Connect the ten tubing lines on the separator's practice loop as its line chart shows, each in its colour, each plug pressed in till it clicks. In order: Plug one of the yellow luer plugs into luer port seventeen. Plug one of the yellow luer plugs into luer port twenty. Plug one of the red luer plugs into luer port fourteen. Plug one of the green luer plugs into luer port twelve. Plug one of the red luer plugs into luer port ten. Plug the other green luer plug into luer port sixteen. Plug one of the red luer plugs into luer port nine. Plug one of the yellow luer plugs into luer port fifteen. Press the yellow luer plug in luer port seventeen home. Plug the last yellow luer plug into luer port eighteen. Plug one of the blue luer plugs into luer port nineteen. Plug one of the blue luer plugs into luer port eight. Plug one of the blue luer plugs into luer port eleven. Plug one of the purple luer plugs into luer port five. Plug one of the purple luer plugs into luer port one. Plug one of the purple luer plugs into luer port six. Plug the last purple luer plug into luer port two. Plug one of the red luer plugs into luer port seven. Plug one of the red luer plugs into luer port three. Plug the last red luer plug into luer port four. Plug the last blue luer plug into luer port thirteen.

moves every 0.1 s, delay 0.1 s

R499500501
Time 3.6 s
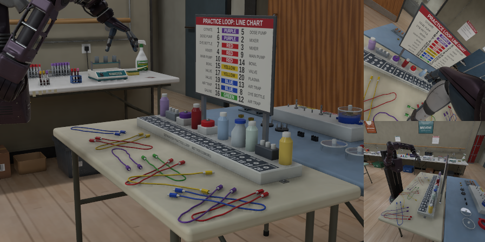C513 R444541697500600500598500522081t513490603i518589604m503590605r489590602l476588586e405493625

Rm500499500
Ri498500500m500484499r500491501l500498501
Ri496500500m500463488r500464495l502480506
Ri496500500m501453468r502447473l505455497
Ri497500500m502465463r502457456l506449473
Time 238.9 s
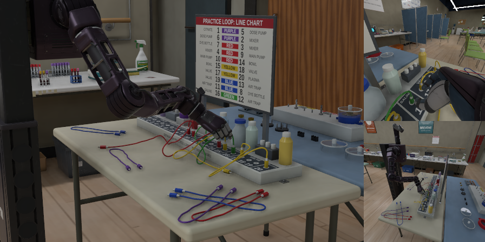C513 R536609646547578542566501425012t513522604i513557605m506536561r491534553l482533548e459568593

R518514485500506497500l500500501
R514515495500503498500l500500501
R508512502l500500501
R504507502
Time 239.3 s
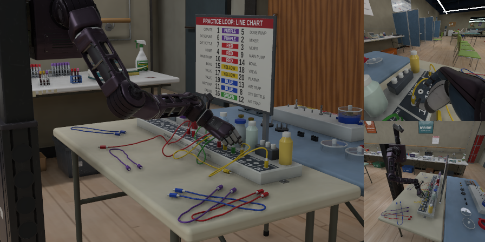C513 R544613639554576538559499419012t513522604i513557605m506537562r491534555l482533549e459569594

hold
hold
hold
hold
hold
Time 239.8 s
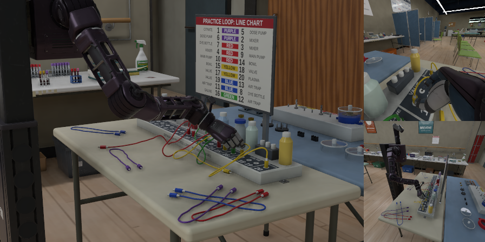C513 R545615639554575538559498419012t513522604i513557605m506537562r491534555l482533550e460569596

R501503503500506500500
R503507505500511499500
R504510507501514499500
R504510506500514498500e505504528
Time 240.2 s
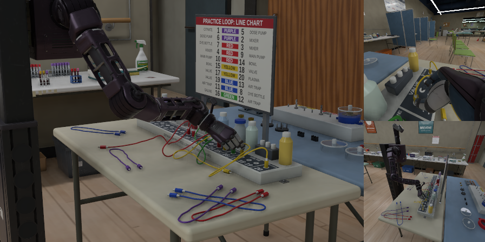C513 R546616640558575533551498414012t513522604i513557605m506537562r491534555l482533550e460570600

R504510506500514498500
R504509505500513498500
R502506504
R500501502500504500500e499502510
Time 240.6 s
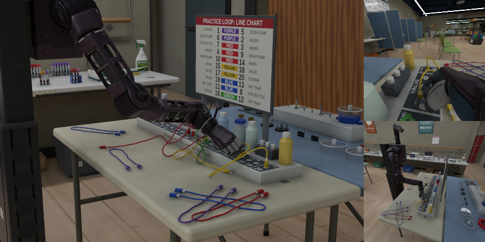C513 R548620642564573522535498406012t513522604i513557605m506537562r491534555l482533550e462572611

hold
hold
hold
Rt500504500i500497500
hold
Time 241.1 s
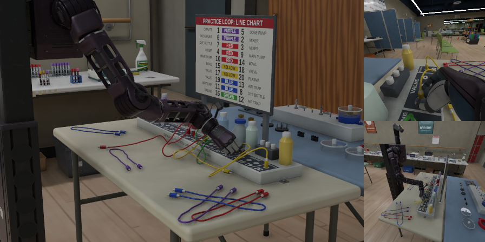C513 R548621642564574521533498406012t513522604i513557605m506537562r491534555l482533550e461572614

Ri500497500
Rt499503500i500497500
Rt499503500i500497500
Rt500503500i500497500
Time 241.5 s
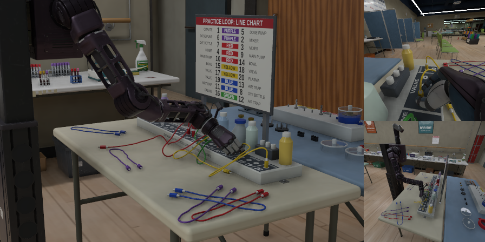C513 R548621642564574521533498406007t513526604i513554605m506537562r491534555l482533550e461572614

Rt500504500i500496500
Rt500504500
Rt500499500
Rt501509497i502492497m500500499l500500499
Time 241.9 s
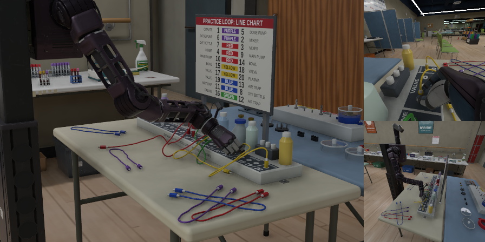C513 R548621642564574521533498406003t513529605i513551605m506537562r491534555l482533550e461572614

Rt502519492i503483492m500500497r500500498l501500498
Rt503526488i505477488
Rm500500497r500500498l501500498
Rm500500497r500500498l501500498
Rt503524489r500500498
Rm500500497r500500498l500500498
hold
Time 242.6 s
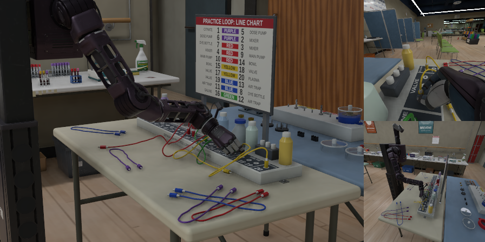C513 R548621642564574521533498406000t513530604i513549604m506537557r492534551l483533546e461572614

Rt503525488i505477488m500500498r500500498l500500498
R500499501499500501500t503526487i505476487m500500498r500500498
R500499501498500502500m500500498r500501498l500501498
R500499501498499502500r500501498
Rm500501498
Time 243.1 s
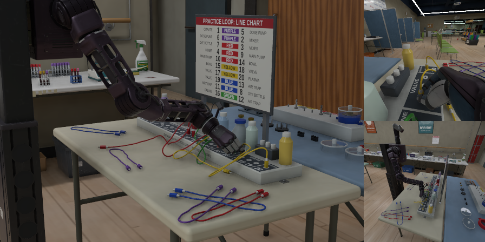C513 R548621642563575520533497406000t513531604i513549604m506537554r492535549l482533544e462572615

R499501500500500500500r500501499l500501499
R499502500
R499504500
R500505501
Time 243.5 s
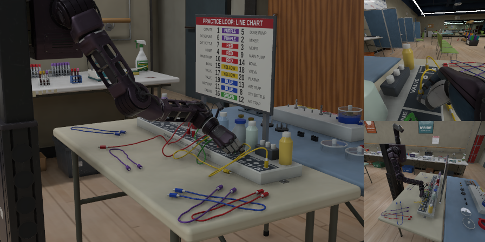C513 R548621642563575520533497406000t513531604i513549604m506538552r492536548l482534543e462572615

R499507501
R499507500
R499506500
hold
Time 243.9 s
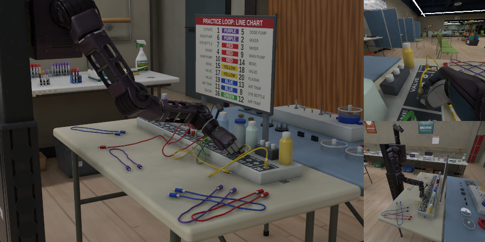C513 R548622642563575520533497406000t514531604i514549604m506538552r492536547l482534543e462572615

hold
R500502500t501513495i502487495
R500500500t499500500i500499500
R500499500t500498500i500502500
R499499500t500496500i500504500
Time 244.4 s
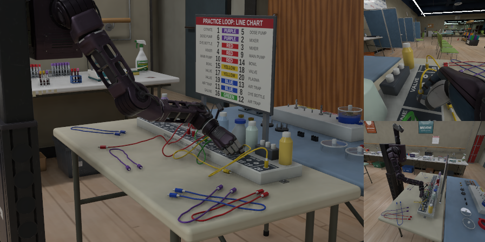C513 R548622642563575520533497406002t513529604i513550605m506538552r492536547l482534543e462572615

R496496500t500493500i500507500m500500502r500500501l500500501
R492490499t500492500i500507500m500497504r500499504l500499504e492504494
R485477496t499495500i499504500m499499507r500499503e481510490
R480467492499498501500m499499506r500498503e471514489
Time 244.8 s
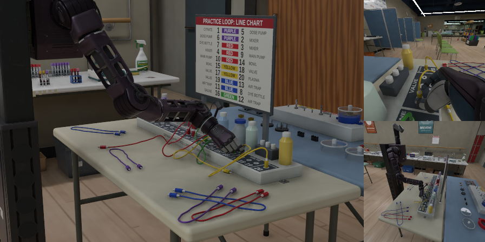C513 R546619642562576520533497406012t513522604i513557605m506536555r492535550l482534545e461573614

R481466489494489502500m500500505r500498503l501499503e470512484
R485471489489480504500t500500501i500500501m500500502e474508481
R491476490485473506500m500500502r500500502e484501474
R495480491485472506500l500500501
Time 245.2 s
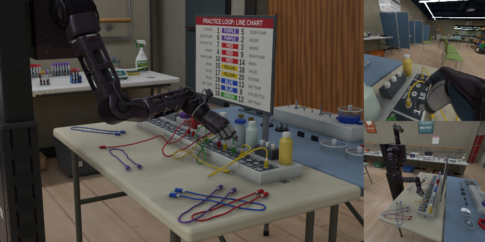C513 R539607638555580523550491414014t513521604i513558605m505536561r492533553l482532549e450577608

R498482490485471506500r500500501l500500501
R499485490485471506500m500501501r500500501
R502486489485471506500l500500501
R504487489485472506500r500501501
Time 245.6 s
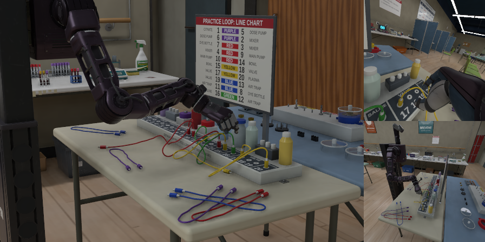C513 R538601634539589524580481443014t513521605i513558606m505536562r492533555l482532550e451573593

R507489489485472507500
R510491490485472507500e525462468
R513494490485471507500
R515497490486472507500
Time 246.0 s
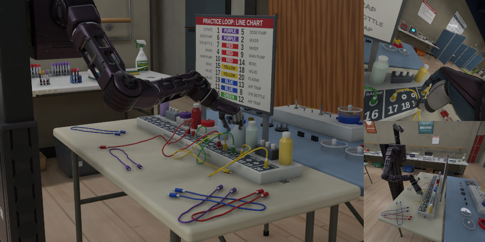C513 R541597629522596516596481482014t513521605i513558606m505537562r492534555l482533550e459560580

R517501491486472507500
R519504491486474506500
R519508492489479504500
R516510493493486503500
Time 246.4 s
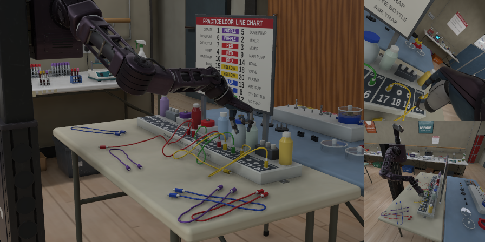C513 R548599625510599502597490521014t513521605i513558606m505537562r492534555l482533550e468548575

R511509496497493502500
R505505498
R501502500
hold
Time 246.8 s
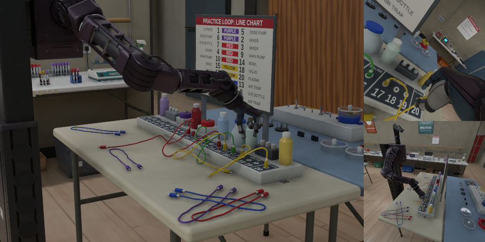C513 R552602623507600499595493530014t513521605i513558606m505537562r492534555l482533550e472546578

hold
hold
R500502501
R501506501499499500500
R503513501
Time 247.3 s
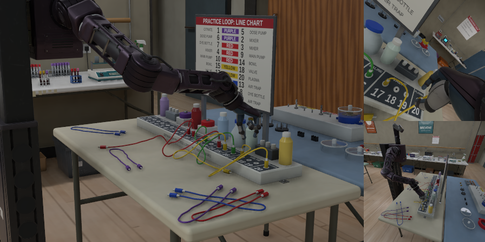C513 R552603623508600499595493530014t513521605i513558606m505537562r492534555l482533550e472547578

R505519501
R506524501
R505526502
R501527502
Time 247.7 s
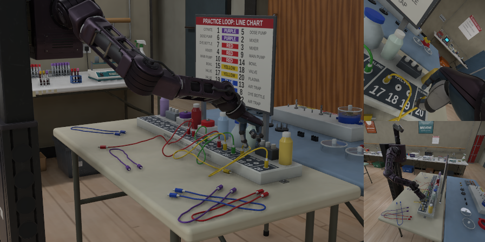C513 R554611623507600499595494531014t513521605i513558606m505537562r492534555l482533550e473550583

R497526503
R489517507500501499500
R481507512
R476499514
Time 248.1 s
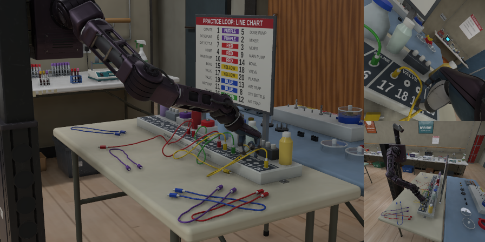C513 R552619625508600499595493530014t513521605i513558606m505537562r492534555l482533550e472554587

R475497515
R476495515
R476493515
R476492516
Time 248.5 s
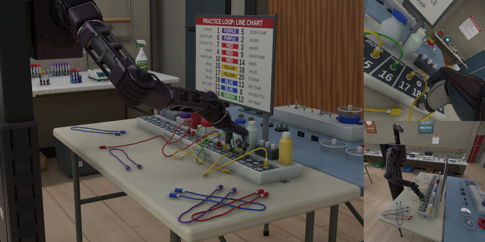C513 R543618630508600499595493530014t513521605i513558606m505537562r492534555l482533550e467557584

R477491516
R478491517
R480490517i500499499
R483485514
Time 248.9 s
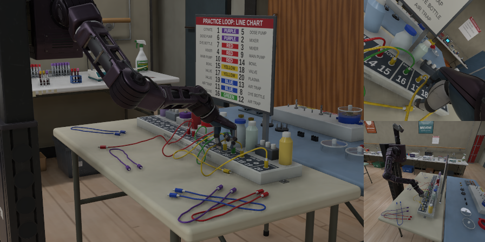C513 R534615636508600499595493530014t513521605i513558606m505537562r492534555l482533550e463559582

R488480508
R494476500
R499476495e506485487
R501479493
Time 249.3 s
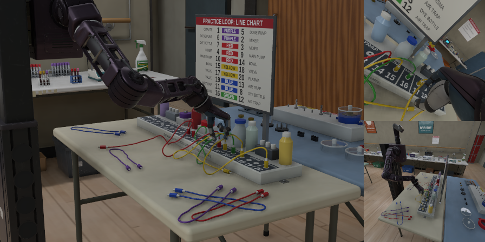C513 R530607638508600499595493530013t513521605i513557605m505537562r492534555l482533550e462558580

R501483494
R500489497i500500501
R500494499
hold
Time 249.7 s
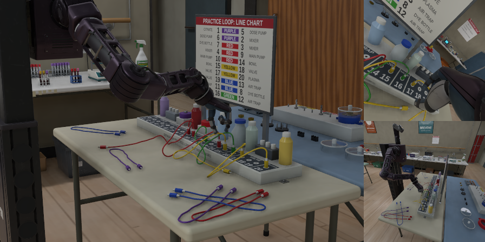C513 R531601636508600499595493530014t513521605i513557605m505537562r492534555l482533550e464553576

R500499500
hold
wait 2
R498504501499499500500
R496510501498496499500
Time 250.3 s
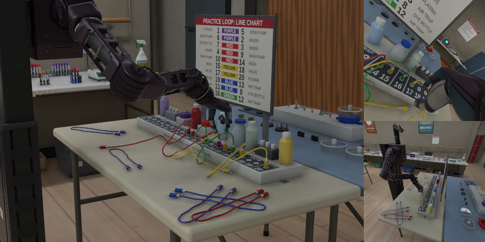C513 R531601636508600499595493530014t513521605i513557606m505537562r492534555l482533550e464553576

R494519501492489496500
R492526501487482492500
R491529502483477490500
R491528502481475489500
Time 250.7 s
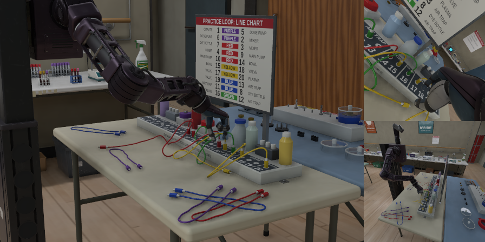C513 R529609636516598488588491547013t513521605i513557606m505537562r492534555l482533550e463554576

R492527503481475489500
R493528503481475489500
R494531504482475489500
R496533503483477490500
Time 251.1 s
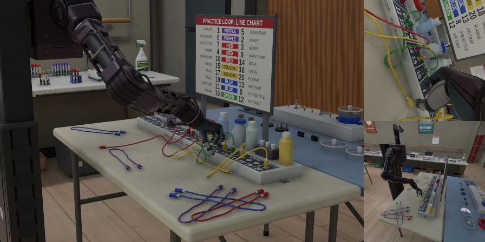C513 R527620636537589473565496576013t513521605i513557606m505537562r492534555l482533550e462557577

R497533503489485494500
R499529503
R500519502499499500500
R500509501
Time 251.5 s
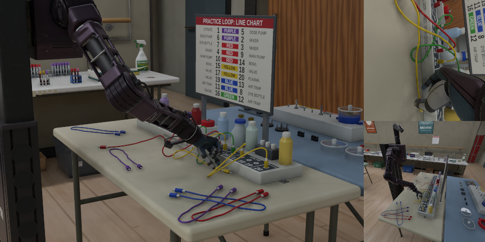C513 R527632637549582470551502586013t513521605i513557606m505537562r492534555l482533550e460561582

R500502501
R499500501
R498500500
R495500500
R490500498i500500499
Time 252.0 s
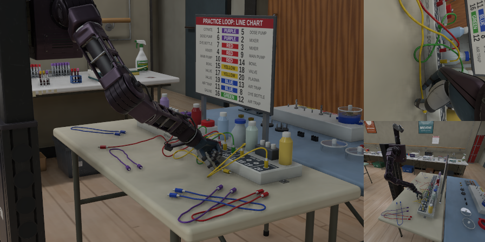C513 R526633637549582469551502586014t513521605i513557606m505537562r492534555l482533550e460563584

R485500497
R482500496
R481500497
R481499497
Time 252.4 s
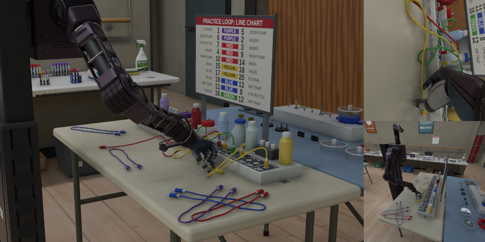C513 R522633636548582470551502586013t513521605i513557605m505537562r492534555l482533550e457563581

R482499497
R485500497
R488500497
R492500499
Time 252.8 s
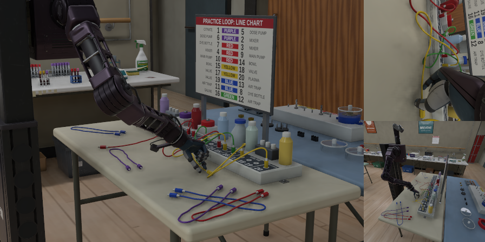C513 R515633635549582469551502586013t513521605i513557605m505537562r492534555l482533550e453563578

hold
R499498501
R501494501500499499500
R503489501500496495500e503494494
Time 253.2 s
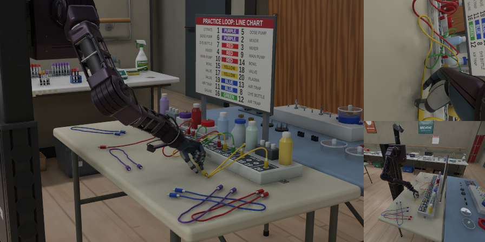C513 R513633634548582469551502586013t513521605i513557605m505537562r492534555l482533550e451563577

R506486502500492491500
R508488501501488487500
R508491500501486485500
R508494500500487486500
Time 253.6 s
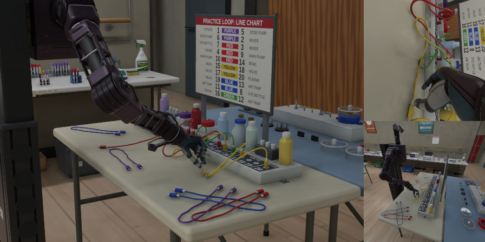C513 R515628635560576475542497591013t513521605i513557605m505537562r492534555l482533550e451561574

R508496500500490489500
R506497501500493493500
R503499501
R501499501500499499500
